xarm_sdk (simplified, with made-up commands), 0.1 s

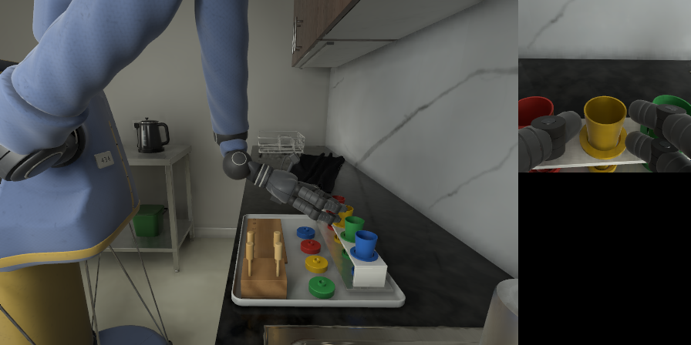R 772 -233 963, 90 -20 -38, -22 -98 0, 40, tips 0 -32 177, 15 31 178, -15 30 178. Base. Camera 525 -839 1219, 9 96 -26, 100 -9 1
arm.set_servo_cartesian([771.7, -233.2, 963.2, -179.9, -67.6, -12.5])
arm.set_gripper_position(222)
arm.move_thumb(0.0, -31.9, 176.5)
arm.move_index(15.2, 30.7, 178.3)
arm.move_middle(-15.2, 30.0, 178.1)
base.move(0.0, 0.0, 0.0)

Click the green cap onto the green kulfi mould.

arm.set_servo_cartesian([765.5, -232.9, 967.8, -180.2, -67.5, -12.5])
arm.move_thumb(0.0, -31.8, 176.6)
arm.move_index(15.2, 30.1, 178.2)
arm.move_middle(-15.2, 29.9, 178.0)
base.move(0.1, 0.0, 0.0)
